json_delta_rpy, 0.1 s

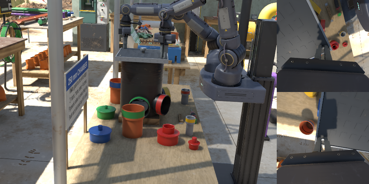R 644 -121 1071, 0 0 -100, -27 96 0, 9. L 410 116 1072, 0 1 -100, -85 53 1, 9. Base. Camera 467 1897 1420, 4 -95 -30, -100 -5 4

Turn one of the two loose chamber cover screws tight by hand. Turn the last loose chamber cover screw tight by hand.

{"right": {"grip": 0.00}, "left": {"rotation": {"roll": 0.0, "pitch": 0.0, "yaw": -10.0}, "grip": 0.00}}
